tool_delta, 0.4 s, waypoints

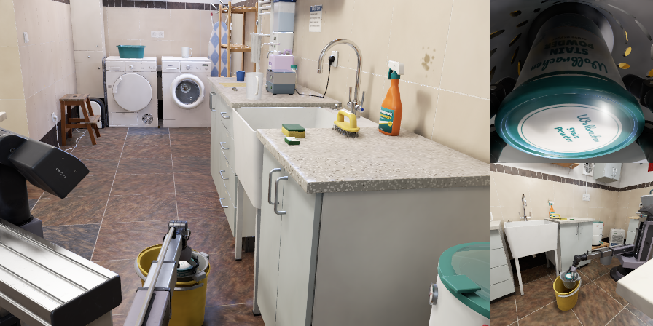R -238 987 1650, 0 93 37, -100 0 0, 88, tips 18 -53 147, 18 51 147, -18 53 147, -18 -56 147. Camera 1251, 1 29 96, 100 -3 0

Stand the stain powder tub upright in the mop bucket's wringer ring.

R500500501500500500485t500516500i501475498m501478500r501522502
